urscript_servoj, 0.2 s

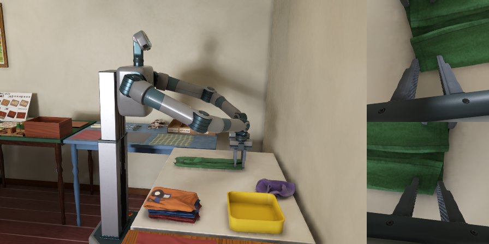R joints 67 18 -84 69 -105 75 -40, 693 -70 808, 0 14 -99, 100 0 0, 36. L joints 76 16 -101 68 88 -65 -38, 694 55 808, 0 -14 -99, -100 0 0, 36. Torso joints 774. Base. Camera 539 -1867 1472, -10 97 -22, 99 11 2
servoj([1.1740, 0.3177, -1.4673, 1.1993, -1.8266, 1.3061, -0.7016]) # right
rq_move(182) # right
servoj([1.3218, 0.2831, -1.7593, 1.1785, 1.5294, -1.1307, -0.6647]) # left
rq_move(183) # left
set_torso([0.774])
set_base([0.000, 0.000, 0.0000])

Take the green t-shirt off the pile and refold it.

servoj([1.1613, 0.3127, -1.4714, 1.1857, -1.8334, 1.2909, -0.7082]) # right
servoj([1.3061, 0.2751, -1.7597, 1.1583, 1.5224, -1.1202, -0.6746]) # left
set_base([0.000, 0.000, 0.0002])
